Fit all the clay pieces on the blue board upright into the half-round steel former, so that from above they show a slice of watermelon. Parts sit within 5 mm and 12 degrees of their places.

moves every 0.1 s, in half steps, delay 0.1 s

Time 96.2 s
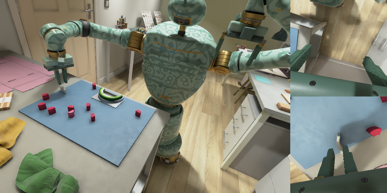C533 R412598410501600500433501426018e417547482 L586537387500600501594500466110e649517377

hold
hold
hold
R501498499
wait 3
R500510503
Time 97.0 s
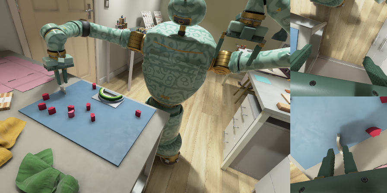C533 R412598410500600500433501426018e416546482 L586537387500600501594500466110e649517377

R500522503
R501526501e499500501
R501524501e500498500
R500516500
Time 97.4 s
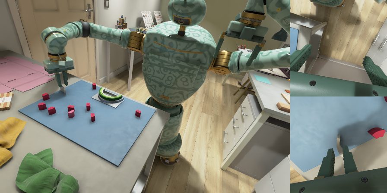C533 R412602410501600500433501426018e416547482 L586537387500600501594500466110e649517377

R500510500
R500506500
hold
hold
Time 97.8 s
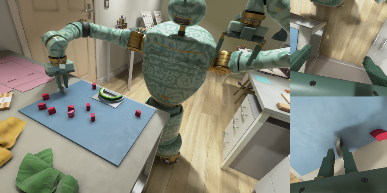C533 R412605410501600500433501426018e416547482 L586537387500600501594500466110e649517377

R500498503500500500489
hold
hold
R500498500500500500497
